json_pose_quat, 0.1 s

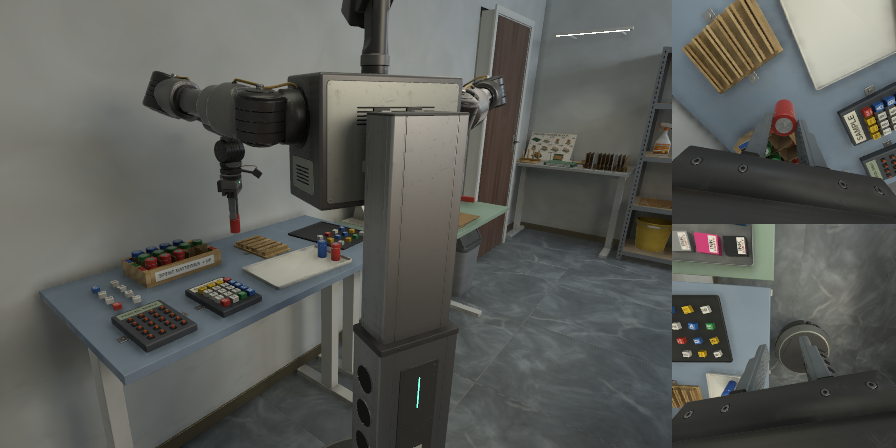R 403 -400 219, 0 1 -100, -78 -63 0, 42. L 548 221 175, 0 0 -100, -92 39 0, 32. Base. Camera -767 511 545, 85 -43 -30, -45 -89 1
{"right": {"position": [0.403, -0.400, 0.219], "rotation": [0.003, -0.903, 0.429, 0.001], "gripper": 0.042}, "left": {"position": [0.548, 0.221, 0.175], "rotation": [0.001, 0.552, -0.834, 0.002], "gripper": 0.032}, "base": [0.000, 0.000, 0.000]}

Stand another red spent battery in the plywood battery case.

{"left": {"position": [0.552, 0.282, 0.175], "rotation": [0.000, 0.552, -0.834, 0.001], "gripper": 0.020}, "base": [0.000, 0.000, -0.001]}
